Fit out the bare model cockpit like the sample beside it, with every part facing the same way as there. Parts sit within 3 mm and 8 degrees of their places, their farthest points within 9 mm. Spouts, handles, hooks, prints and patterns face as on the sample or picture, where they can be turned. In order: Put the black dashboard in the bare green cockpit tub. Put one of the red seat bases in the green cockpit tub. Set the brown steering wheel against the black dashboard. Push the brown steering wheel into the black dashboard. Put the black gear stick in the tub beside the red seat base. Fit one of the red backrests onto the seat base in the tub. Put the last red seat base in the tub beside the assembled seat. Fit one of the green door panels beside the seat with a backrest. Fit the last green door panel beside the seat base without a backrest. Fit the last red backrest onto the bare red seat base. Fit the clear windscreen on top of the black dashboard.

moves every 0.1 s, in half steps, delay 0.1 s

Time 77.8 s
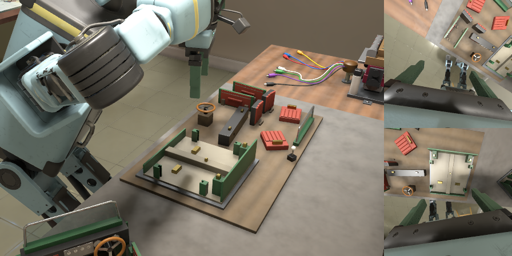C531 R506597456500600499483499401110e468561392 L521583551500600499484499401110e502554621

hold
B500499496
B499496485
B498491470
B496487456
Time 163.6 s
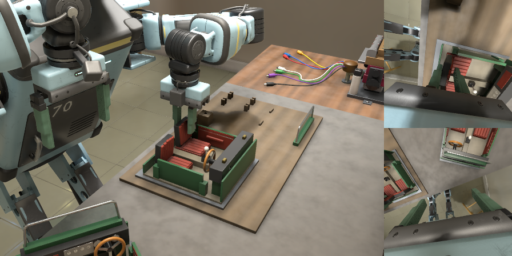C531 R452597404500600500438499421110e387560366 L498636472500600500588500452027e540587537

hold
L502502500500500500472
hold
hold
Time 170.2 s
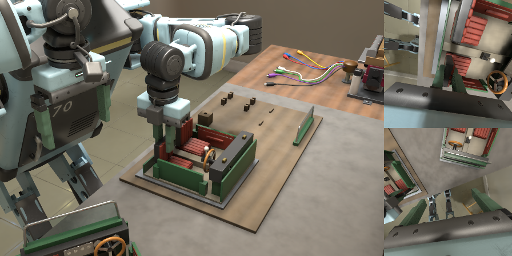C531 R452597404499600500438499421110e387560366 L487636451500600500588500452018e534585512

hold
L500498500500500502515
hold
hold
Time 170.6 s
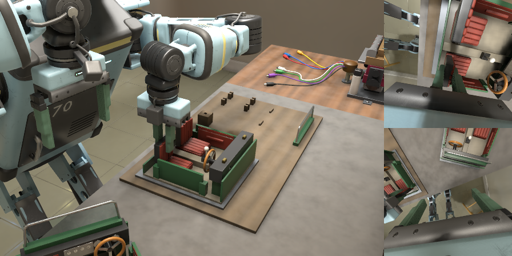C531 R452597404500600500438499421110e387560366 L487636451500600500588500452023e534585512

hold
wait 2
L500482500
L500464502
L506442504
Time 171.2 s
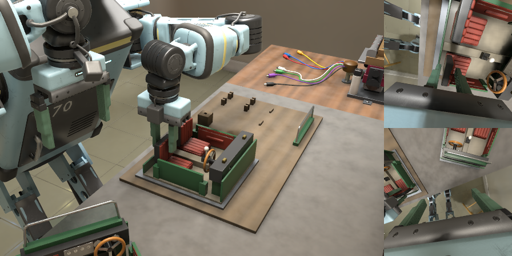C531 R452597404500600500438499421110e387560366 L487634451500600500588500452033e534585512

L518430509500500498497
L551450526e510472550
L587480545
L604500553
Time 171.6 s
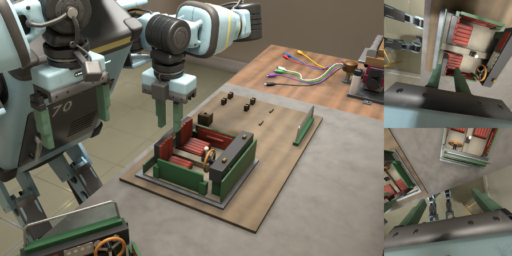C531 R452597404500600500438500421110e387560366 L492622454501600499588499452030e535578518

L606510553
L604516551
L604516551
L604514551
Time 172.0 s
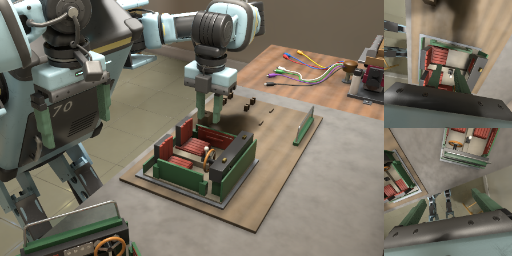C531 R452597404500600500438500421110e387560366 L516623466500600499588500452030e539583538

L606514553e498512570
L604514553500500500500
L604514551
L604514551
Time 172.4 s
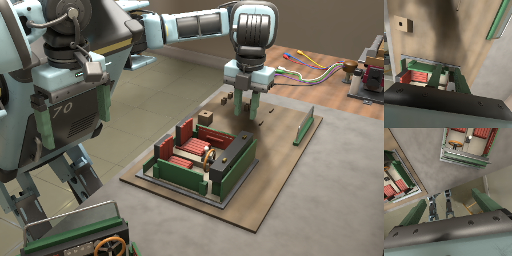C531 R452597404499600500438499421110e388560366 L539627478500600500588500452030e539587554

L606514551
L604514551e495506522
L602514551e495502518
L595514547e498500510
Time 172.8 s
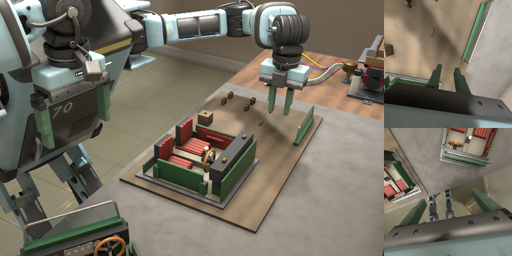C531 R452597404500600500438499421110e388560367 L562630490499600500588500452030e537590561

L581514539
L561506528
L541502517
L520502507
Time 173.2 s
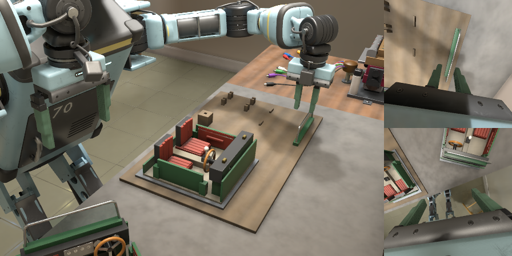C531 R452597404500600500438499421110e388560367 L580632499499600500588500452030e537590562

L506502500
hold
hold
L498512502
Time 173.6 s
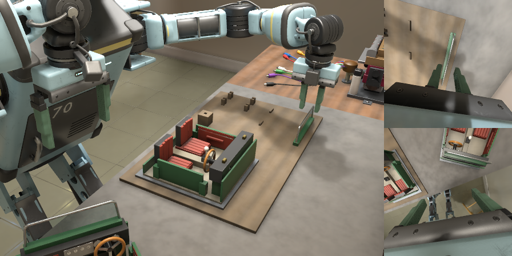C531 R452597404500600500438499421110e388560367 L582633500500600500588500452030e537590561

L498528504
L500544504
L500552502
L500554500
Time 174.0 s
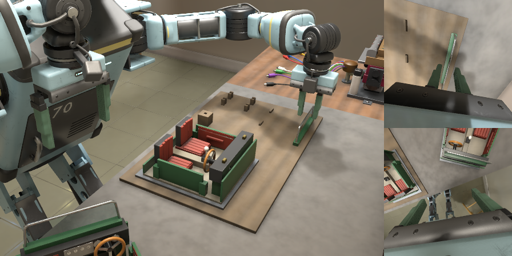C531 R452597404500600500438499421110e388560367 L582640501500600500588500452030e537593562

L500550500
L500542500
L500530500
L500514500
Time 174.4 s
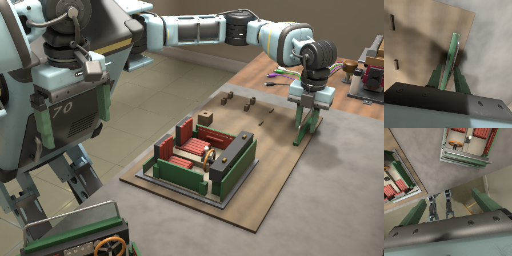C531 R452597404500600500438499421110e388560367 L582650501500600500588500452030e537597563

L500504500
hold
L500500500500500500470
hold
hold
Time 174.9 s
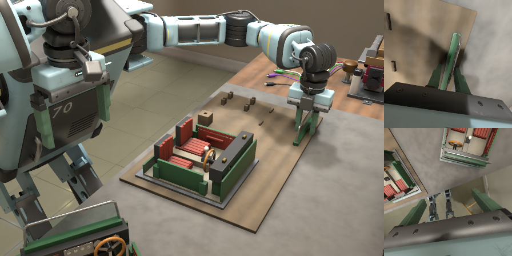C531 R452597404500600500438499421110e388560367 L582651501500600500588500452023e537597563

hold
hold
hold
L496486496
L488472488
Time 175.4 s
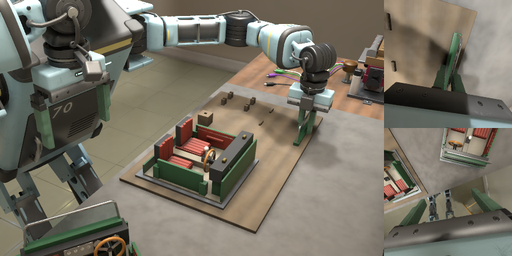C531 R452597404500600500438499421110e388560367 L582651501500600500588500452014e537597563

L469464469
L452462450
L436460434e507480468
L428458426e507478460
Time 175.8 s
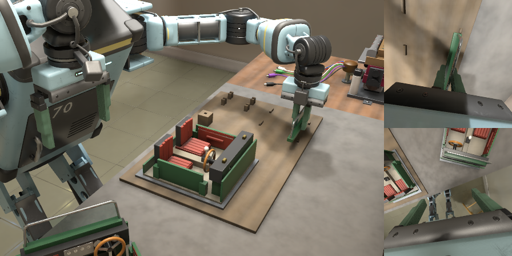C531 R452597404500600500438499421110e388560367 L574643492500600500588500452014e538595561

L424458422e507478452
L424462422
L424460422
L424458422
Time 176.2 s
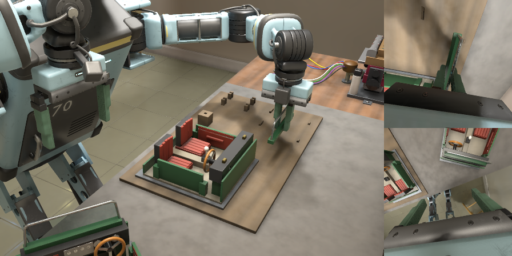C531 R452597404499600500438499421110e387559366 L558634475500600500588500452014e539591551

L426458422
L426458422
L426458422
L426462424e487470420
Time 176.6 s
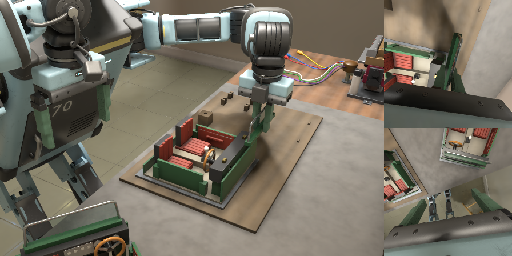C531 R452597404499600500438499421110e387559366 L541625458500600500588500452014e539586535

L432476430500498500500e484476427
L444492442e484488439
L469514467e493500468
L490530490
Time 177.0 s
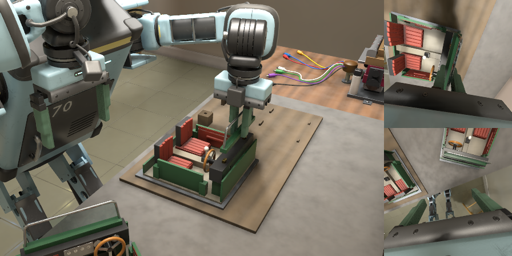C531 R452597404500600500438499421110e387560367 L528620443500600500588500453014e536581519

L500522500
hold
L500500500
hold
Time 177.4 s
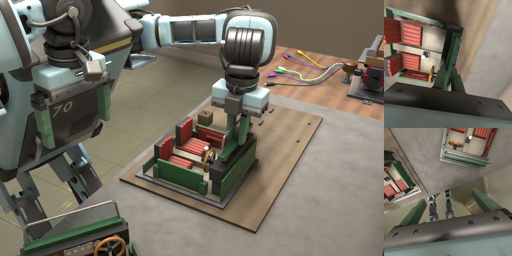C531 R452597404500600500438499421110e388560367 L528624443500600500588500453014e536583518

L500502500
L500510502
L500518504
L500518504
L500518502
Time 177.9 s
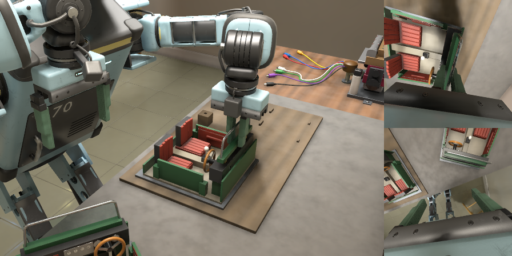C531 R452597404500600500438499421110e388560367 L528626443500600500588500453014e536584519

L500518500
L500518500
L500520500
L500522500
